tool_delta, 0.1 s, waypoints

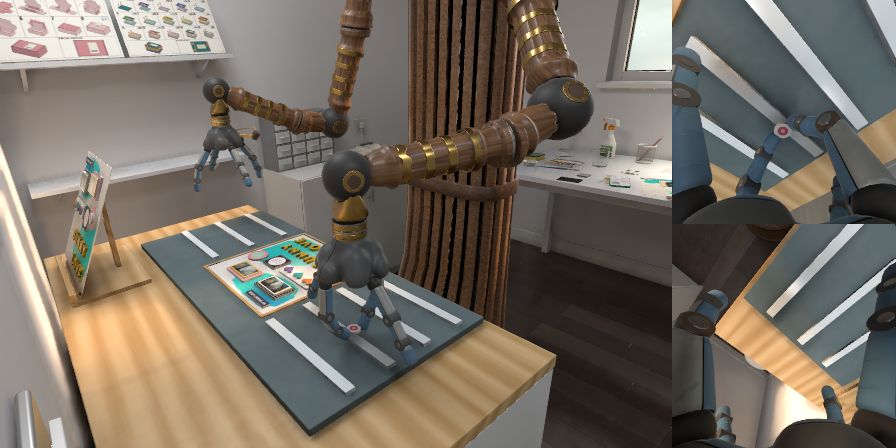R -373 349 1355, -1 100 0, -79 0 -61, 195, tips 0 -110 179, 146 0 158, 0 109 178, -146 0 158. L 7 456 655, 0 100 0, 79 0 61, 22, tips 0 20 179, 135 0 166, 0 -22 179, -136 0 165. Base. Camera 505, -2 36 93, 100 6 0

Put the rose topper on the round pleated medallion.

R500500500498500500500t500500500i499500500r500500500 L500500495500500500486t500497499i500500500m500504498r501500501 B500500500
